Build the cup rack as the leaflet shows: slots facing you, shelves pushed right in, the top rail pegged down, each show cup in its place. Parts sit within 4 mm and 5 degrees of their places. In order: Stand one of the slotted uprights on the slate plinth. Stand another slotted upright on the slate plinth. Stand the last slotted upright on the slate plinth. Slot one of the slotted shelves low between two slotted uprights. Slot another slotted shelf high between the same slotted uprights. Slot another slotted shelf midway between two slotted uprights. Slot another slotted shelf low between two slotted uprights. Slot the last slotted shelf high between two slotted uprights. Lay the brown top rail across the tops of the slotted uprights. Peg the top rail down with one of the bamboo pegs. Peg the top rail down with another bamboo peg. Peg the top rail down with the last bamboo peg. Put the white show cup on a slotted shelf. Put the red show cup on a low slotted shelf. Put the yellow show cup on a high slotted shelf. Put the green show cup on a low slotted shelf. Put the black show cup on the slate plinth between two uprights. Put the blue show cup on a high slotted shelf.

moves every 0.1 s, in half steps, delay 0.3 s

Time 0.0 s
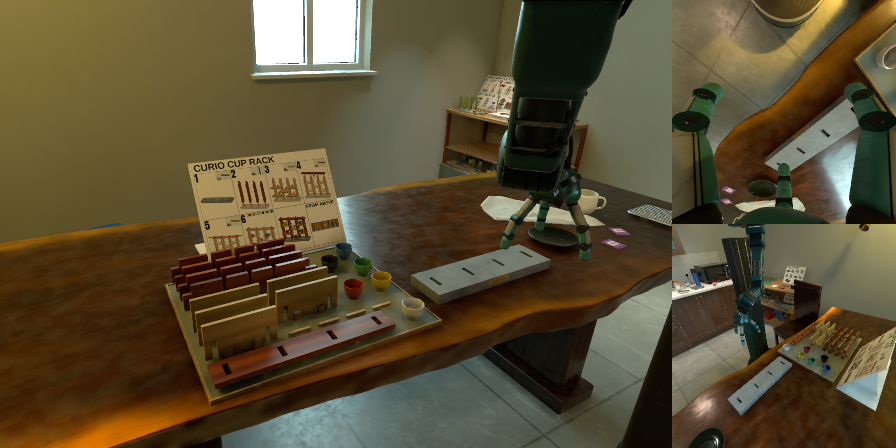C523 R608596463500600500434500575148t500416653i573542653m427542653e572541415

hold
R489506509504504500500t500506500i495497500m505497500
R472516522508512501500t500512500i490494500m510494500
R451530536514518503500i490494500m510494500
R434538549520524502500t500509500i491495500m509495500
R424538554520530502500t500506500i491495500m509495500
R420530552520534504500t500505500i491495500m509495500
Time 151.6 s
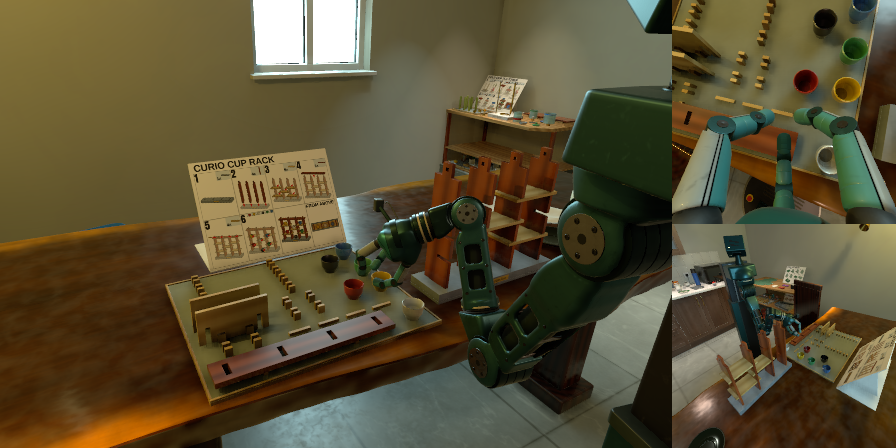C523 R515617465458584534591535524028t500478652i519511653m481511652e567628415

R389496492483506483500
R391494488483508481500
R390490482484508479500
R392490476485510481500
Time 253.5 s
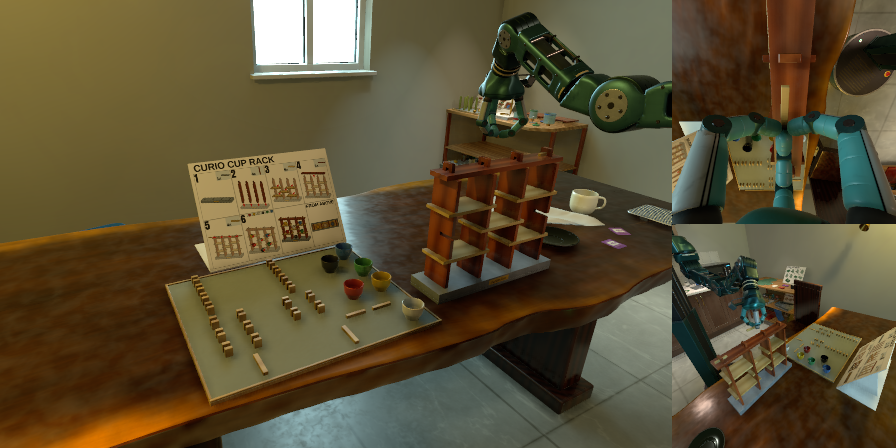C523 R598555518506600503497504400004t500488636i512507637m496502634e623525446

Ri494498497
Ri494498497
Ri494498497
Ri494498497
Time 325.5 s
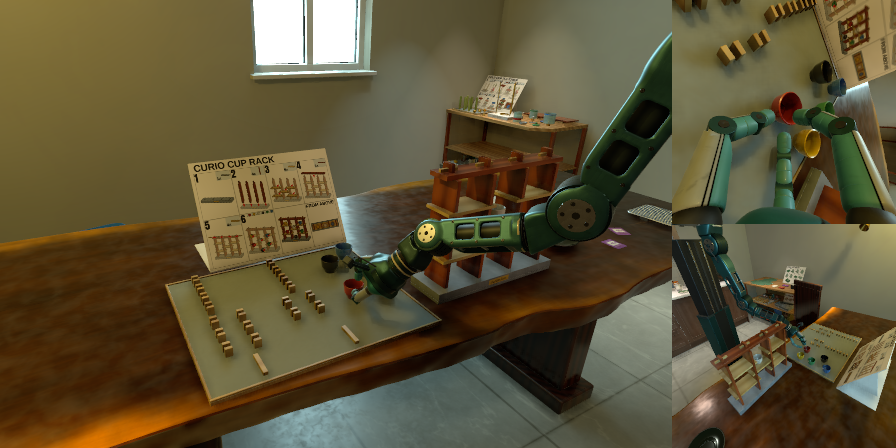C523 R516636480463564568561462569026t500479652i518511653m482511653e595560419

R498516504
hold
R500502500
Rt500502501i497498500m503498500
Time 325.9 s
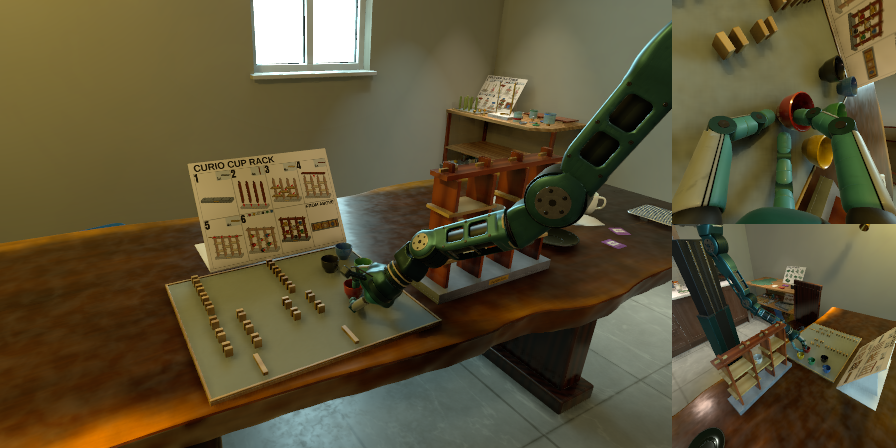C523 R515642481463564568561462569026t500479652i518511653m482511653e589557424

Rt500504501i495497500m505497500
Rt500504501
Rt500506500i495497500m505497500
Rt500506500i495497500m505497500
Rt500506500i495497500m505497500
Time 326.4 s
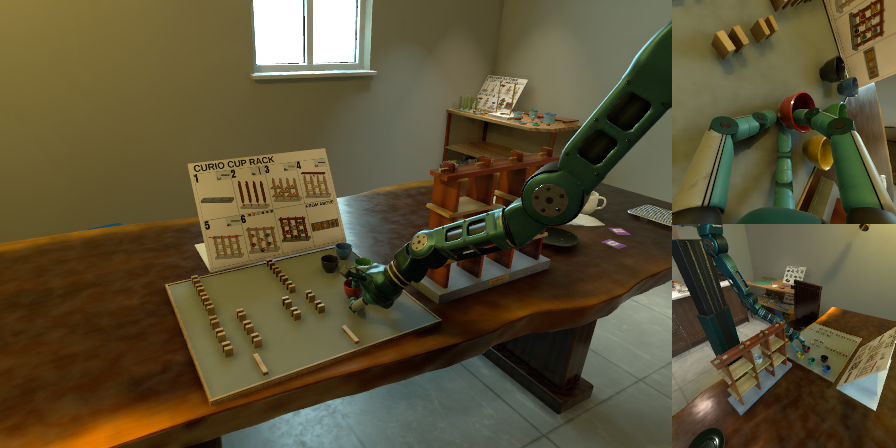C523 R515642481463564568561462569019t500482653i515509653m485509653e589557424

Rt500506499i494497499m505497499
Rt500502499i498499499m502499499
Rt500504498i494496497m505497497
Ri494496496m505497497
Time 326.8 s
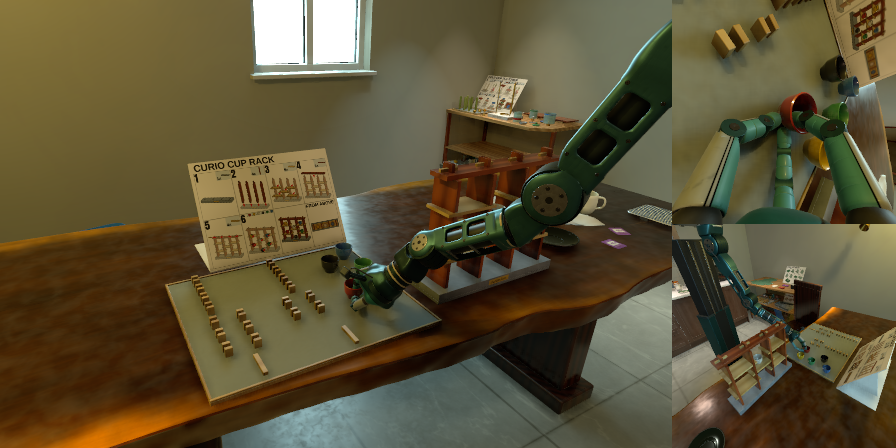C523 R515642481463564567561462569008t500488653i511506654m489506653e589557424

R500496500t500504498i493496496m506497497
R500482500
R500466500
R502450498m504498498
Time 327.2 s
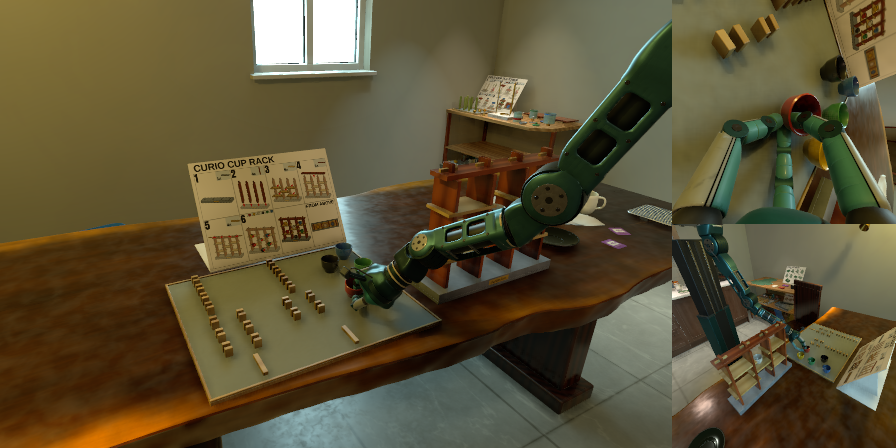C523 R515642481463564567561462569004t500490652i509505653m491505652e589557424

R510442495498500500500i496497498m503498499
R541452481490494503500
R572466467482488503500
R591484461482484501500
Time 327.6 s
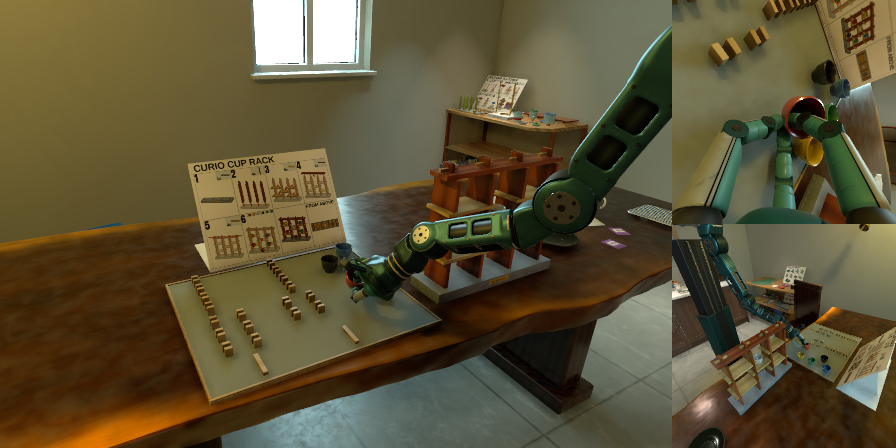C523 R515634481463564567561462570003t500490652i509505652m492505652e596561419

R598498465484482497500i495497497m504498498
R600508468486484495500
R600506470486486495500
R600500472486490495500
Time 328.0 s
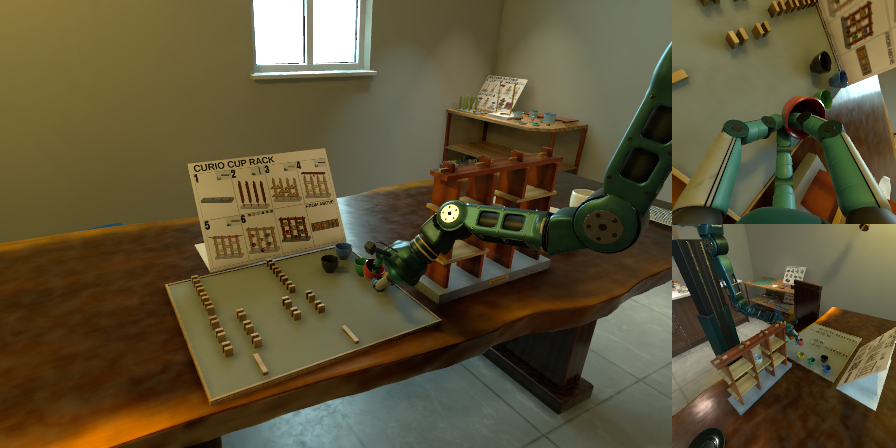C523 R531628474457571555554471579003t500491652i509505653m492505652e611564409

R603494478488496497500
R603486488492504499500
R602478498498512498500
R597472511506518500500
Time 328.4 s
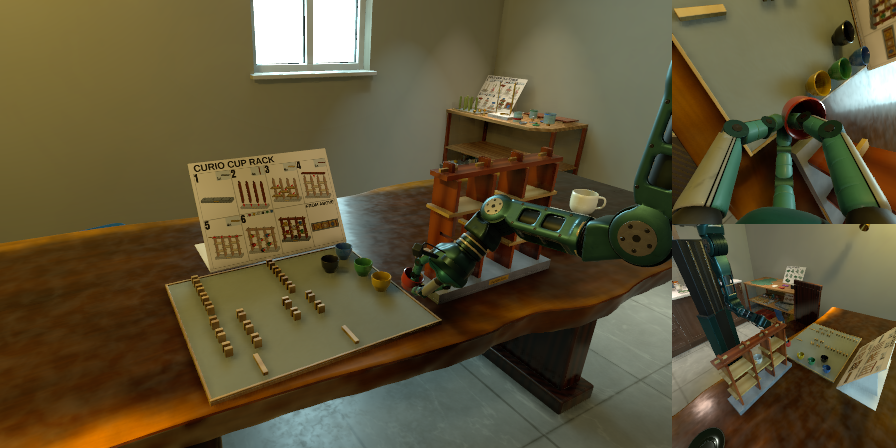C523 R552628467455578543546479586003t500491652i509505652m492505652e619565400

R592468521514520503500
R586466530522518504500
R577466532530514502500
R559470536532510502500
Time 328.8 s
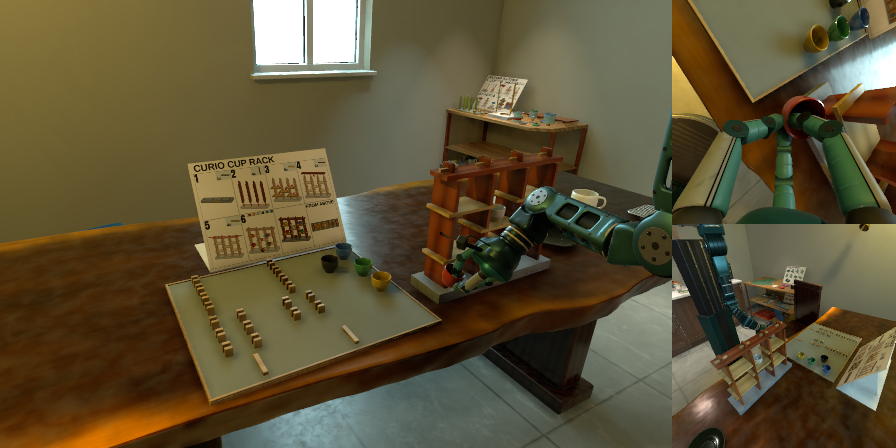C523 R574623468459578548553478582003t500491652i509505652m492505652e619564390

R539478537528506502500
R515490537518504501500
R495500535
R490504523
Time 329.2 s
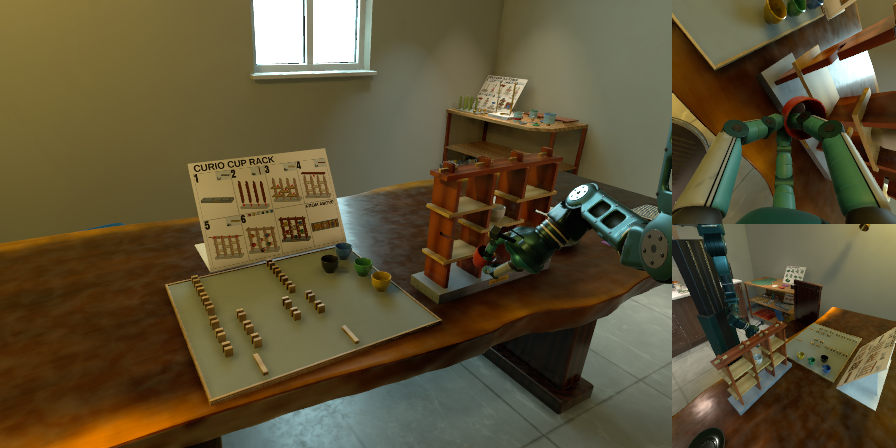C523 R589616475462565566561464571003t500491652i509505652m492505652e615563385

hold
hold
hold
hold
